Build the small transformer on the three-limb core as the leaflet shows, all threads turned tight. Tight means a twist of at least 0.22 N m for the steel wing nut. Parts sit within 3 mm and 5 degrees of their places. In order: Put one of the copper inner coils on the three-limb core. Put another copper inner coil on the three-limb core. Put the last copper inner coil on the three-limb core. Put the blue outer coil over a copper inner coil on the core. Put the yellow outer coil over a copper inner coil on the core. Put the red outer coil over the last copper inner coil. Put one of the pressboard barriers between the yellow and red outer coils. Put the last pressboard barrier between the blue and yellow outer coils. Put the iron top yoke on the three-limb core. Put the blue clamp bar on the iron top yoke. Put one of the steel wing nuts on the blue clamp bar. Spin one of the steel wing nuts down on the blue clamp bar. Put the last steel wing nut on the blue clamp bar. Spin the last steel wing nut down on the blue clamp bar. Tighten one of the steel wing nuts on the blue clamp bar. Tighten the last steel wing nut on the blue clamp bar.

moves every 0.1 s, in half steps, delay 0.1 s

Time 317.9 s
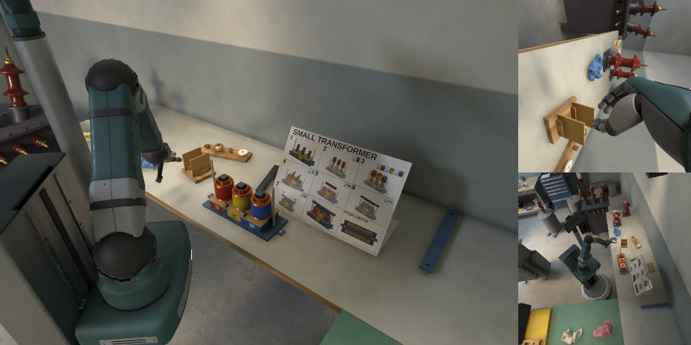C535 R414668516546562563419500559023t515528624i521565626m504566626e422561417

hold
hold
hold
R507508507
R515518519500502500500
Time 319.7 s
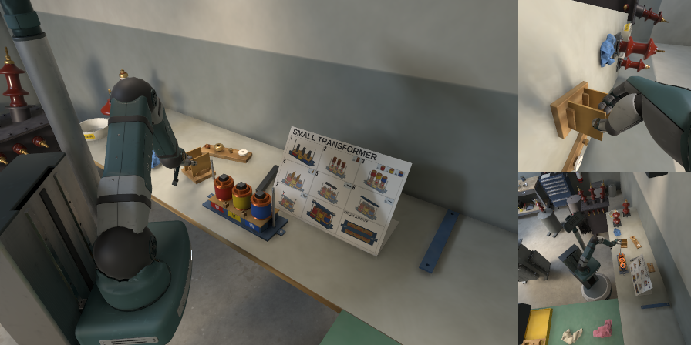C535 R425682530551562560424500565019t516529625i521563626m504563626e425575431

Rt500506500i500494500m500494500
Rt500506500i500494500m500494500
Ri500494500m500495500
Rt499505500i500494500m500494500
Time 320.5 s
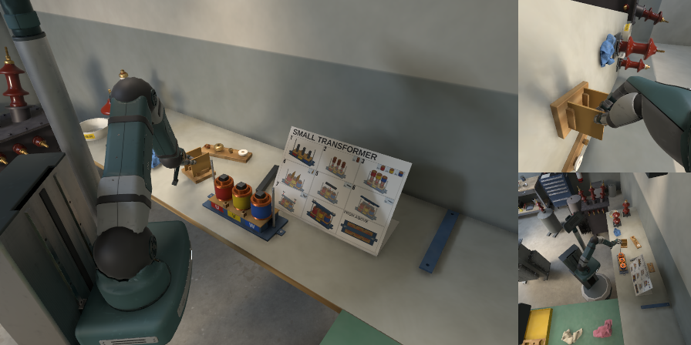C535 R425682530551562560424500565001t515538625i521553626m504553626e425575431

Rt502516494i499489495
Ri499488495m500495498
hold
hold
R500482500
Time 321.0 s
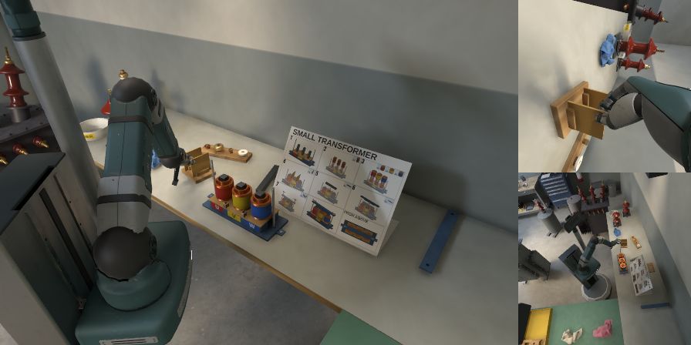C535 R425682530551562560424500565000t516539624i522553626m504553625e425575431

R500464497
R502440484
R502426470
R504416455
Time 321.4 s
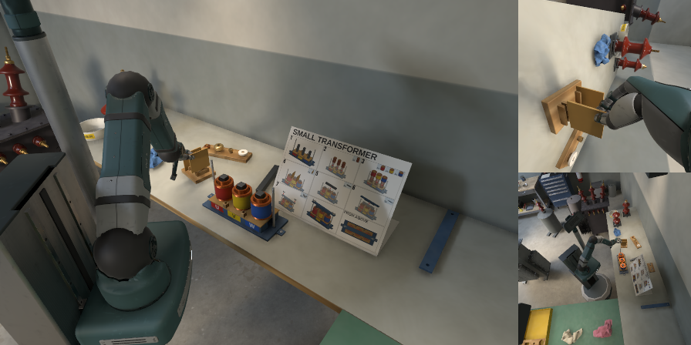C535 R426671528551562560424500565000t516539624i522553626m504553625e426567424

R506414445
R508412441500500500500
R508412441
R508412441
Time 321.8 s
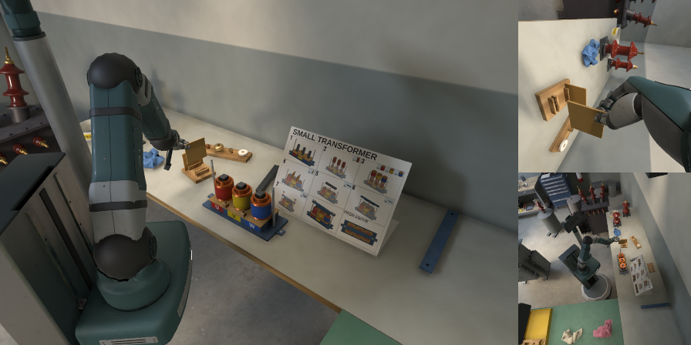C535 R426653516551561560424500565000t516539624i522553626m504553625e427553408

R508414441
R508414441
R507418444
R507436455
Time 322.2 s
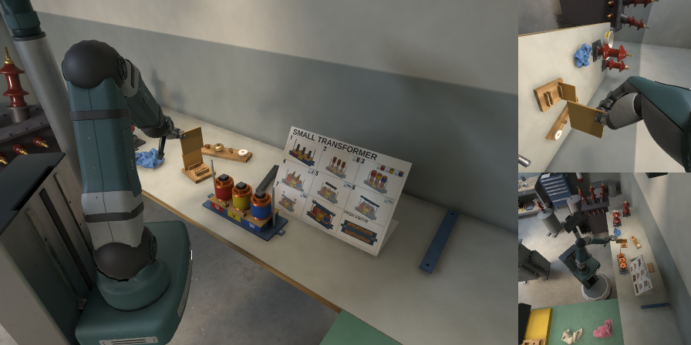C535 R427638505551561560424500565000t516539624i522553626m504553625e428546393

R505456470
R503478486
hold
hold
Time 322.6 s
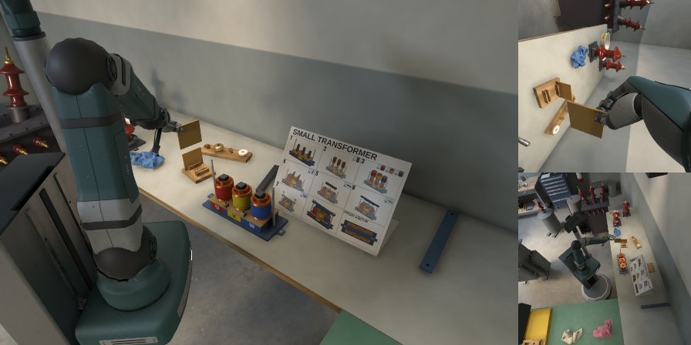C535 R428630499551562560424500565000t516539624i522553626m504553625e429542380

R501500501500500500500
hold
hold
R500482497
R500458494
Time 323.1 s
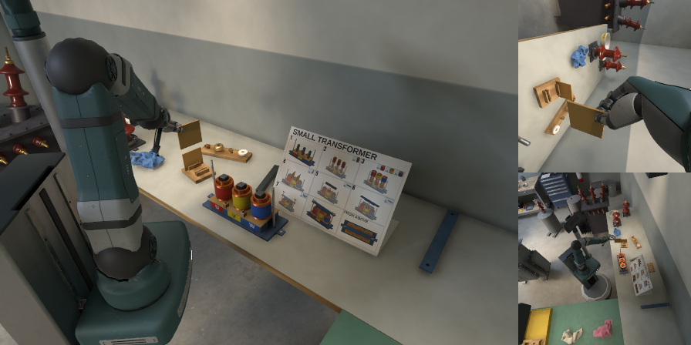C535 R428630500551562560424500565000t516539624i522553626m504553625e429542380

R499430490
R496414487
R496422490
R499444493500500500500
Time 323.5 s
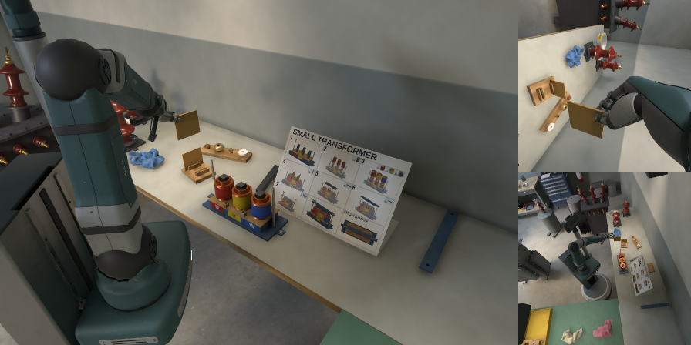C535 R427615498551562560424500565000t516539624i522553626m504553625e429540369

R500472497
hold
R500498500
hold
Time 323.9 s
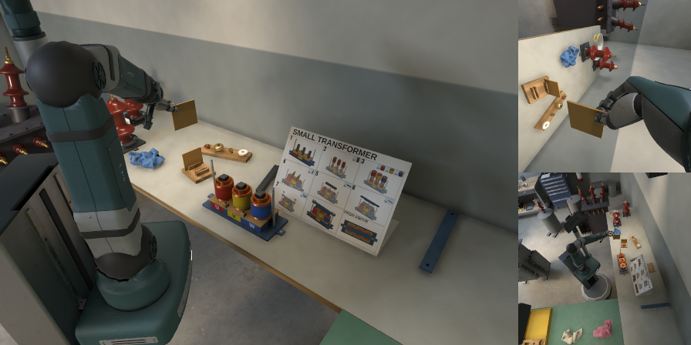C535 R427610497551562560424500564000t516539624i522553626m504553625e429540367

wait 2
B502500497
B507500489
B515500476
R506500500i498487495 B524499462
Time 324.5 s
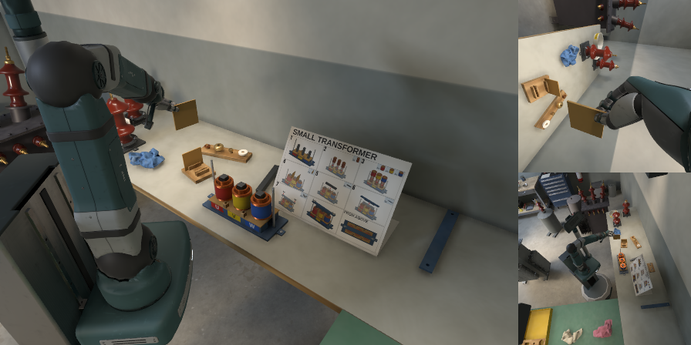C535 R429610497551562560424500565000t516539624i522553626m504553625e430540367

B531499450
B537498441
B542497433
R501500499 B547497426
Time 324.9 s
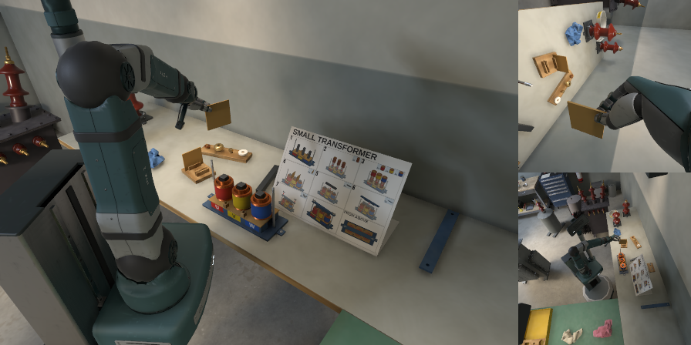C535 R460610494559562552434500575000t515539624i520553626m504553625e443540365

B550497423
B551496421
R500498497 B550496420
B548496424
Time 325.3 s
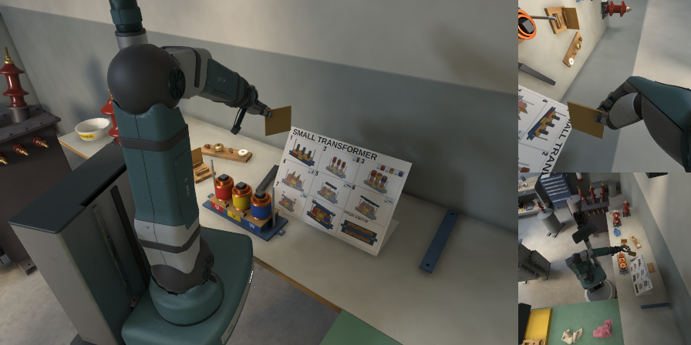C535 R515610476570562536455500589000t515539624i520553626m504553625e468540355

B545497430
B541497436
B536498445
R497498500 B529498455
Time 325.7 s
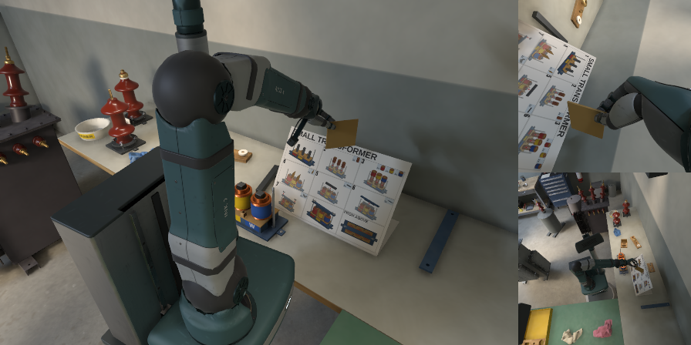C535 R550610456576562522472500596000t515539624i520553626m504553625e480540346

B521499467
B513499479
R497500503
B501499504
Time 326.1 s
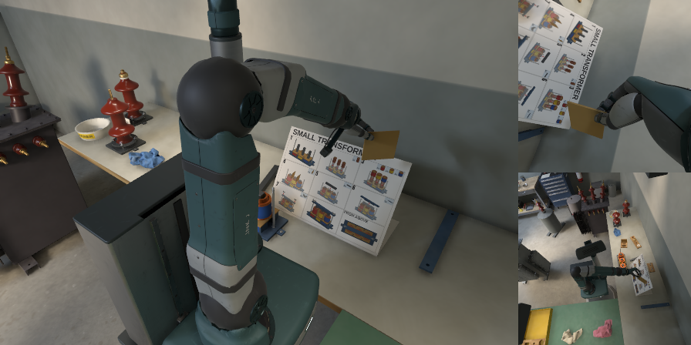C535 R568610441577562515481500598000t515539624i520553626m504553625e488540339

B499499516
B499499528
R500500500 B499499539
B499499550
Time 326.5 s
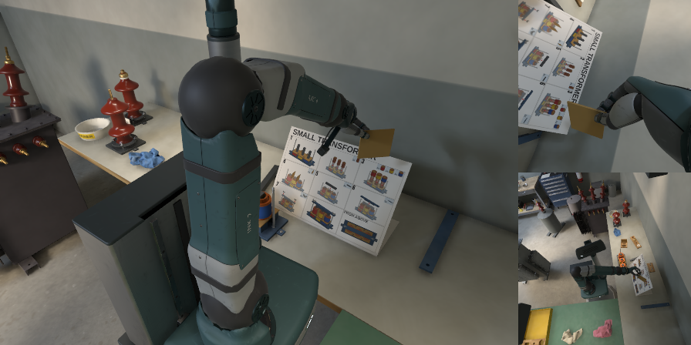C535 R563610447576562519476500597000t515539624i520553626m504553625e488540341

R499500501 B499499559
B499499567
B499499573
B499499578
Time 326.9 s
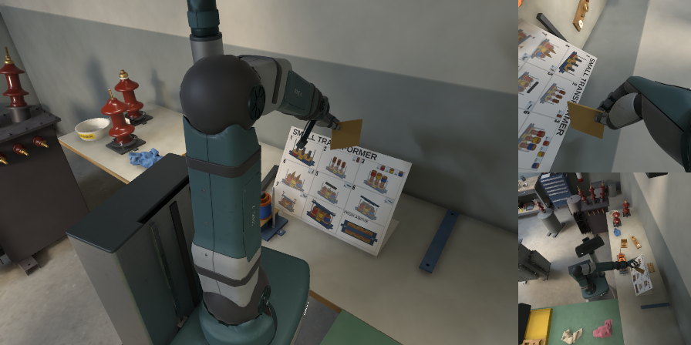C535 R546610459573562530462500592000t515539624i520553626m504553625e488540343

R497498500 B499499581
R497498500500500500500 B499499583
B499499583
B499499580
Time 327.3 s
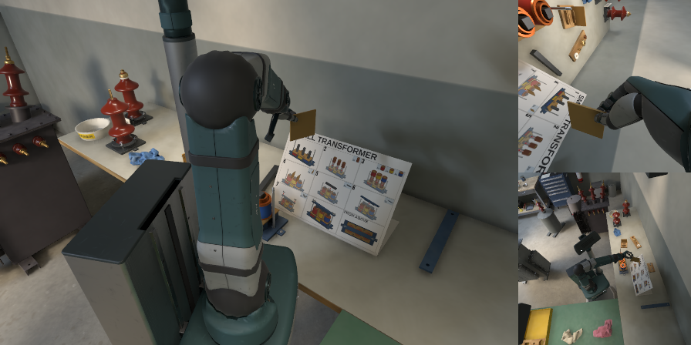C535 R516610473564562546441500581000t515539624i520553626m504553625e487540347

B499499576
B499499571
R501500499 B500499564
B500499555
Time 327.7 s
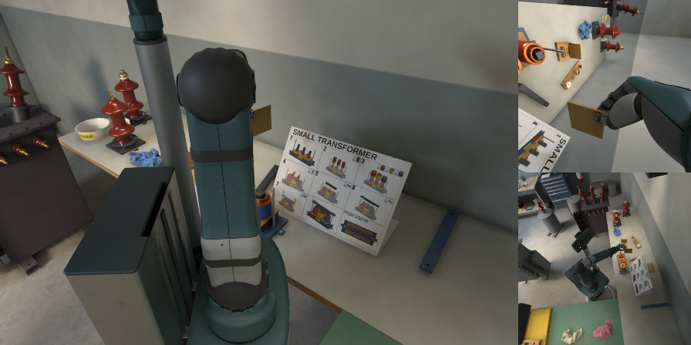C535 R486610480552562559425500566000t515539624i520553626m504553625e486540350

B500499546
B500499536
R500500500 B500499525
B500499513
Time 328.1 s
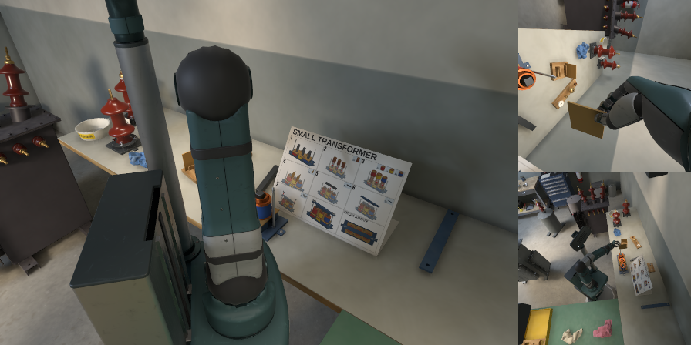C535 R467610481543562566416500555000t515539624i520553626m504553625e485540352

R503500500
hold
hold
hold
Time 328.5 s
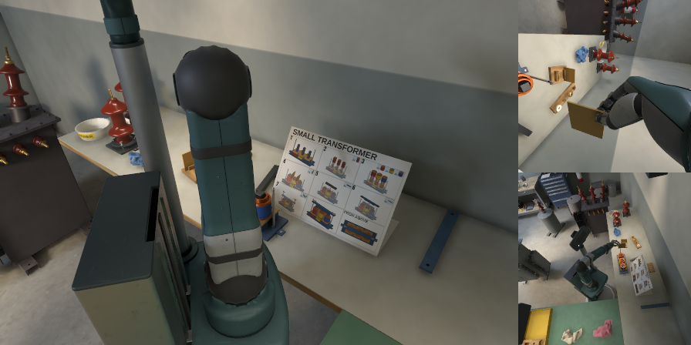C535 R464610481542562567415500553000t515539624i520553626m504553625e484540353

R500502500 B500500500
R500518497
R502538493503500500500
R502568487
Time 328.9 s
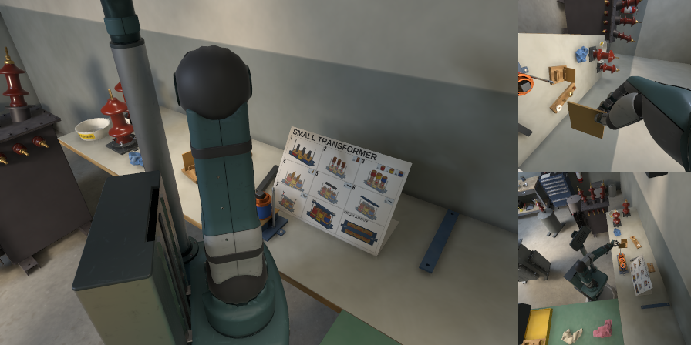C535 R464612480542562567415500553000t515539624i520553626m504553625e484540354

R502590484504500502500
R501604483504500502500
R499606482506498500500
R499604482506498500500
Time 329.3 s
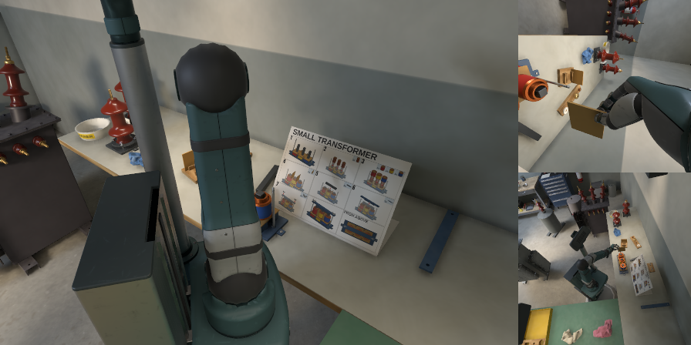C535 R464628478541560568415498553000t515539624i520553626m504553625e483541360

R501600483
R500580489
R500554494
R500528497
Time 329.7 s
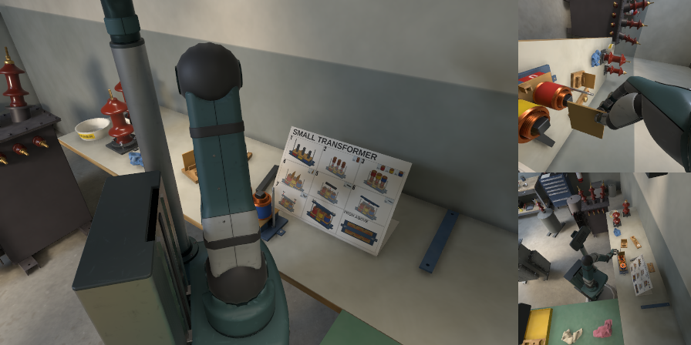C535 R464648475541558570415496552000t515539624i520553626m504553625e480544373

hold
hold
hold
hold
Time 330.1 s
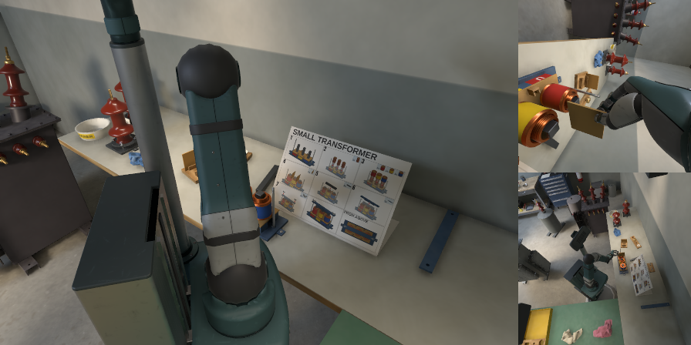C535 R464652475541558570415496552000t515539624i520553626m504553625e479545377

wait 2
R499520499
R499542499
R499562499
R500570500
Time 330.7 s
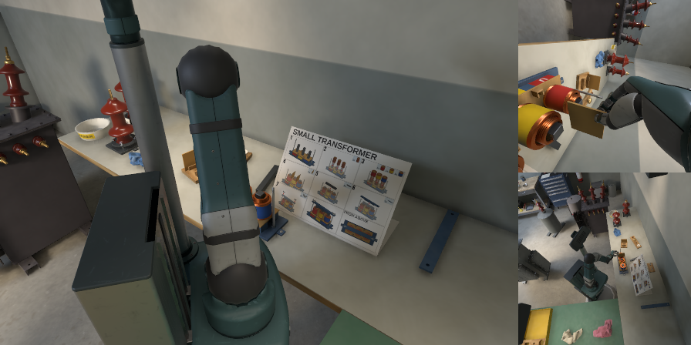C535 R464657475541558570415496552000t515539624i520553626m504553625e478548384

R499566499
R500554500
R499530499
hold
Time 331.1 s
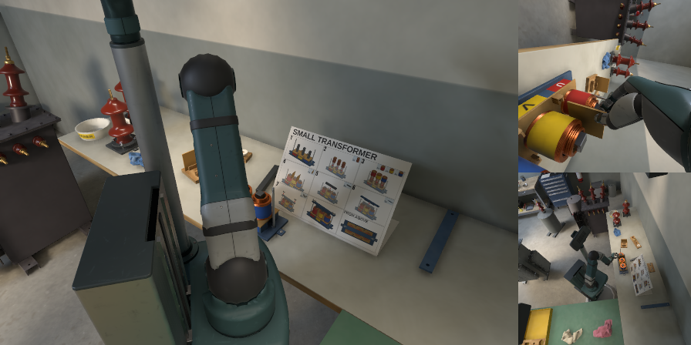C535 R464669475541559570415496552000t515539624i520553626m504553625e476554393

hold
R501500499
hold
R500500500
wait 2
R500504500
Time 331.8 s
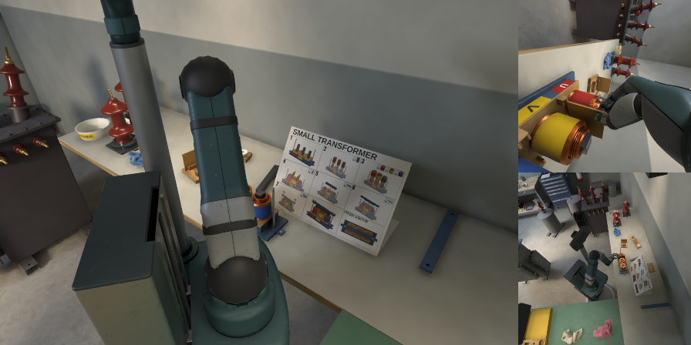C535 R464670474540559570415496552000t515539624i520553626m504553625e475555394

R501510499503500500500
R501514499
R500512500
R500512500
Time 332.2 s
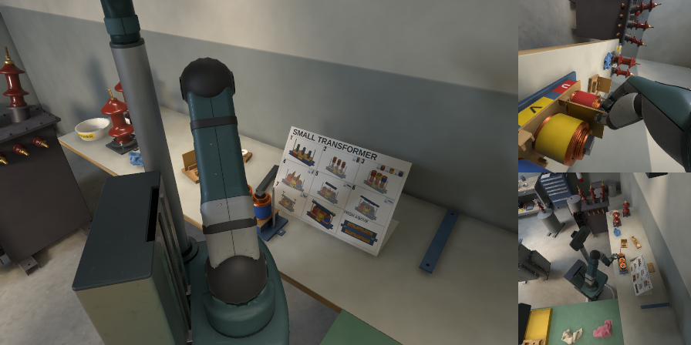C535 R464672474540558571415496552000t515539624i520553626m504553625e475556397

R500514500
R500514500499502501500
R500512500
R501506499499502501500
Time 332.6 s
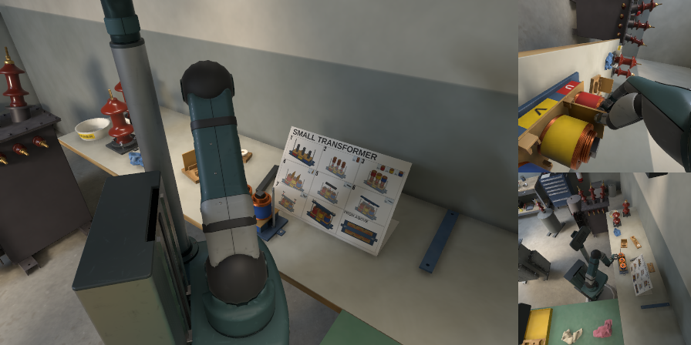C535 R464675475540558571415495552000t515539624i520553626m504553625e474558399

hold
hold
R500502500500500500500
Rt501511497i500490496m501497499
Rt500504499i500497499m500499500
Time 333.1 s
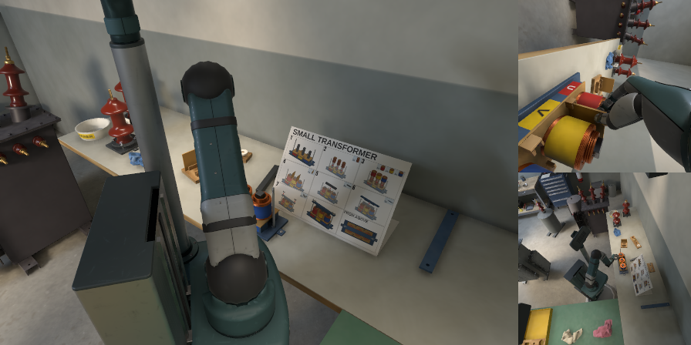C535 R464676474540559570415495553000t515539624i520553626m504553625e474558399

Rt500499500i500501500m500501500
Rt500497500i499504500m499503500
Rt501495500i499506500m500505500
Rt501494500i500509500m500507500
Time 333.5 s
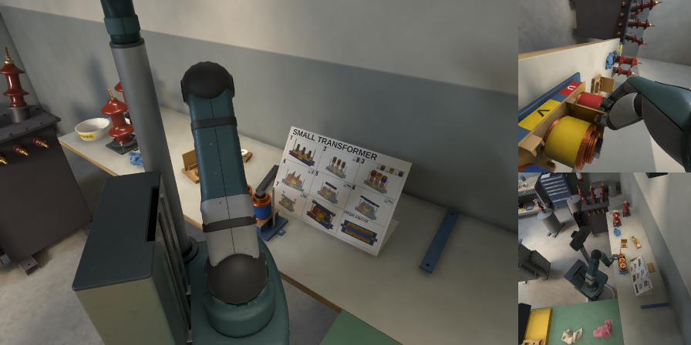C535 R464676474540559570415495553003t514537625i520554626m504554625e474559399

Rt501498500i501505500m501505500
hold
hold
hold
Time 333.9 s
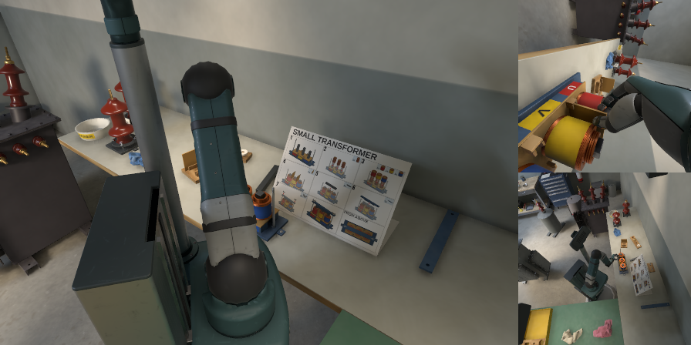C535 R464676474540559570415495553013t515533625i520561626m504560625e474559400

hold
Ri500499500
hold
hold
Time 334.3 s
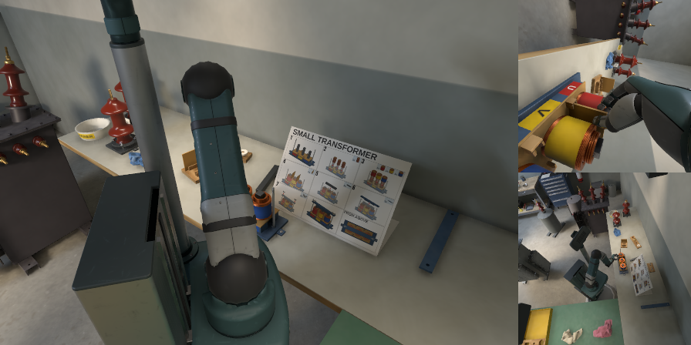C535 R464676474540559570415495553012t515533625i521561626m504560625e474559400

R500480500
R500458503
R498436518499500501500
R494426541496502501500
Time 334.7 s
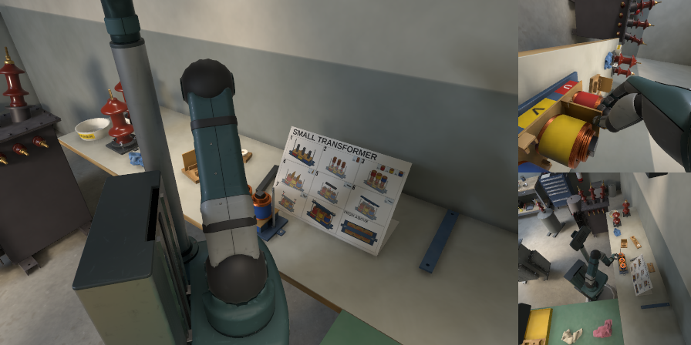C535 R464670475540559570415495553012t515533625i521560626m504560625e476554393

R492428568493504501500
R490438589491504503500t500495500i500505500m500505500
R488454601491504503500i500506500
R488472604491504503500t500495500
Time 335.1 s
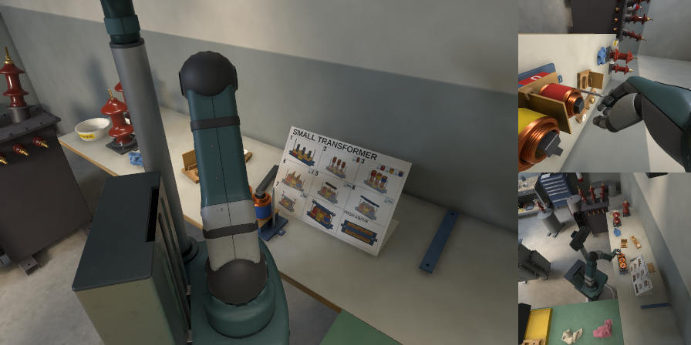C535 R463658487541562567416496555014t515533625i521561626m504561625e477551389

R487496606491504503500m500502500
R487518606493504504500
R487538600493504504500
R489548590494504503500
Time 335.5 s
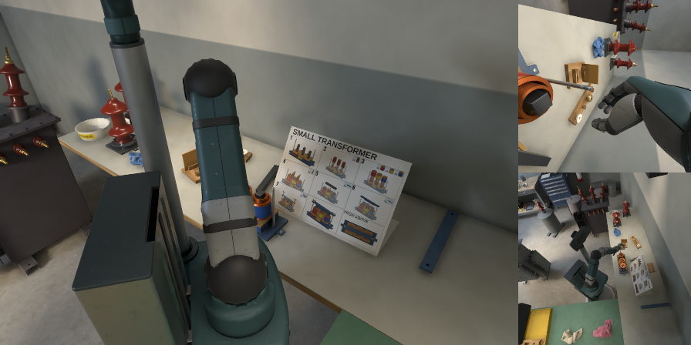C535 R461656509542567561418499558023t515528625i521566626m504566625e476558399

R491542569494502503500
R493530548496502501500
R495516524
hold
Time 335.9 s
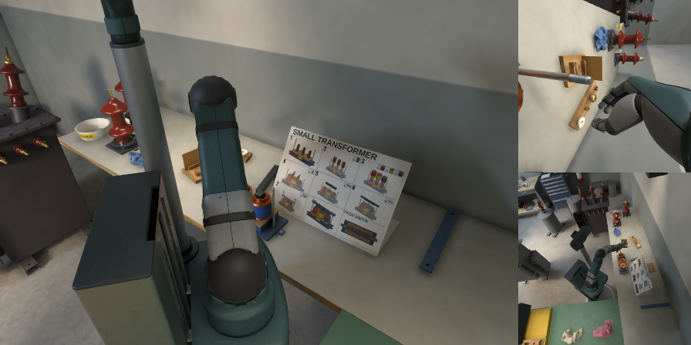C535 R459664524542571556420500560023t515528625i521566626m504566625e474570411

hold
R499500499
hold
hold
hold
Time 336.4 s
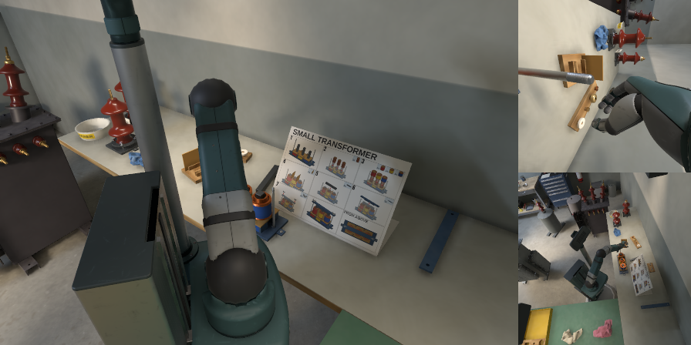C535 R459665525542571557420500560023t515528625i521566626m504566625e474571412

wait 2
B494500499
B484500497
B471500493
B459500490
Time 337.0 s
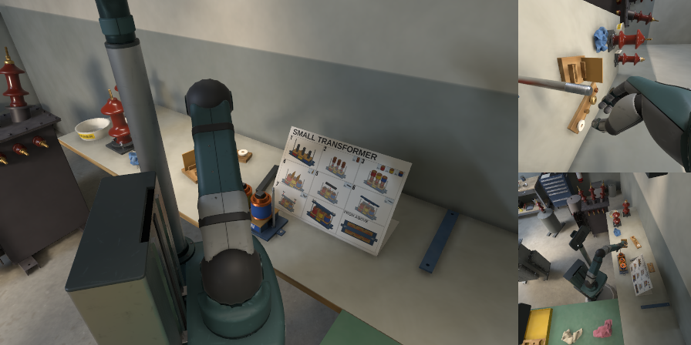C535 R454665524542571556420500560023t515528625i521566626m504566625e468571411

B450501487
B442501485
B437501485
B433501487
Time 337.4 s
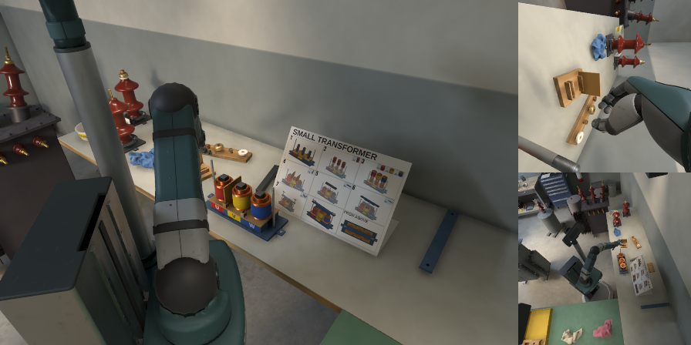C535 R438665521544571555422500563023t515528625i521566626m504566625e448571407

B431501486
B432501486
B436501487
B442501488
